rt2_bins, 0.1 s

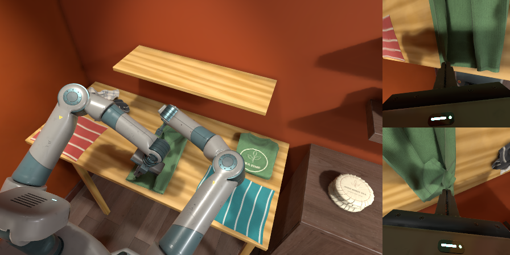R 772 37 105, 53 32 -78, 19 86 48, 3. L 457 43 64, -4 48 -88, 7 -87 -48, 2. Base. Camera 43 -395 983, 62 27 -74, 41 -91 2

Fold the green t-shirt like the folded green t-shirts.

0 129 121 121 138 132 126 255 129 124 124 136 128 129 255 128 128 128
